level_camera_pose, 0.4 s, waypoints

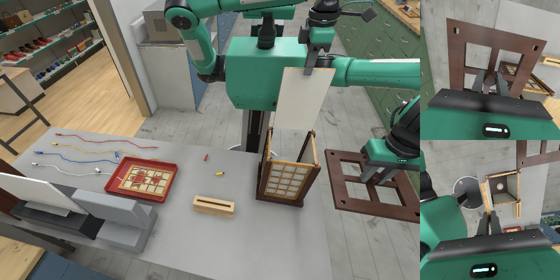R 261 302 539, 1 100 -1, -23 0 -97, 6. L 389 477 279, -1 100 -1, -98 0 21, 27. Base. Camera 819, -6 73 68, 100 8 0
R565576385501600499477500403006 L597619320499600499402500521027 B500500500

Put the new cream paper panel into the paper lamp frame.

R565578385501600499477500403000 L597619320500600500402500521000
